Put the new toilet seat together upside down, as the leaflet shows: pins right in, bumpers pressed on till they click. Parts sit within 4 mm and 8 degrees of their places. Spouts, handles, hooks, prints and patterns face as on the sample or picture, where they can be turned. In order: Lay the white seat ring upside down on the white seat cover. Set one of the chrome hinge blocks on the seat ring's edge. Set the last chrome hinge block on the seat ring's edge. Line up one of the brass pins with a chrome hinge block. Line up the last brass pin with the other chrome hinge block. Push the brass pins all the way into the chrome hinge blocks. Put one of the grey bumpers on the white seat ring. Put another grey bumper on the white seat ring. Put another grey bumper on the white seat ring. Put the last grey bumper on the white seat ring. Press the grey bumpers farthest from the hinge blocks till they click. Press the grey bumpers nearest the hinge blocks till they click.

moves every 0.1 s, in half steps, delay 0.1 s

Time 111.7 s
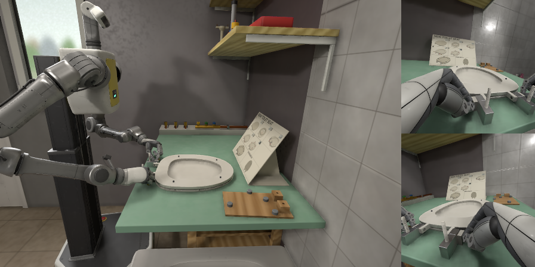C517 R443618454518569570597474500000t518548631i518558633m507547575r489544567e340555385 L441618505523569431404525493000t517458634i517440635m507453580r489457571e329590579

R501502502t499499501
Rt499500500 L502500499i501504499
Rt499500500 Li501507498
Rt499500500 Li501508498
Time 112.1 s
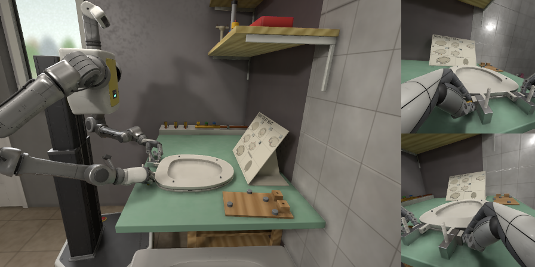C517 R443618454519569570597474500000t518546632i518558633m507547576r489544568e339555385 L442618505523569431404525493000t517460634i516433637m507453580r489457571e329590578

Lt500502500i501505498
R500502500 L499500503t499506500i500501498
Ri500501500 L498500505t499509500i500497498
Rt500499500 Li500497498
R500502500t500498500i500502500 Li500497499
